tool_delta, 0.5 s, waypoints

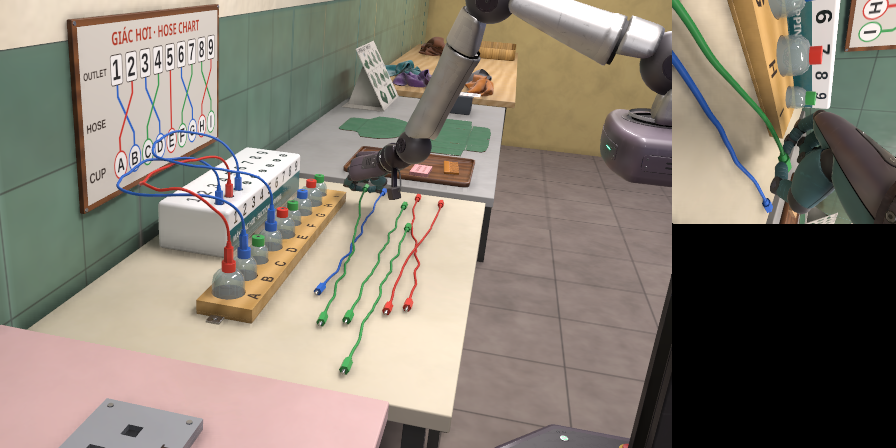R 104 523 1638, 12 71 70, -98 -1 19, 3, tips 18 33 107, 20 57 108, 7 45 63, -10 43 55, -22 42 51. Base. Camera 566, 2 35 94, 100 -6 0

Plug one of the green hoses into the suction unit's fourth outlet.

R436515414503533528497t501512493i501489493m500500500r500500500l501499500 B500500500
